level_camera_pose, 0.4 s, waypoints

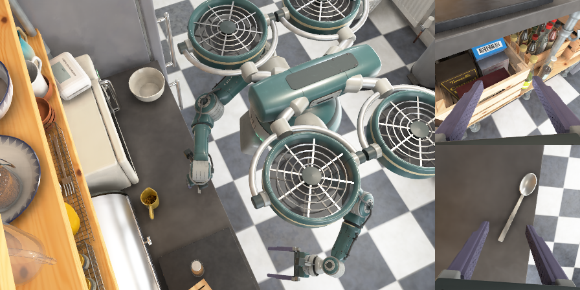R -60 1307 431, -7 98 16, 92 0 40, 60. L 204 1395 161, -78 61 14, 8 -13 99, 80. Camera 2260, 1 91 41, 100 -1 0
R485827358493598516592500540060 L551849290422561514508487599080

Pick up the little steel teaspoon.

R485833358493598516592499540032
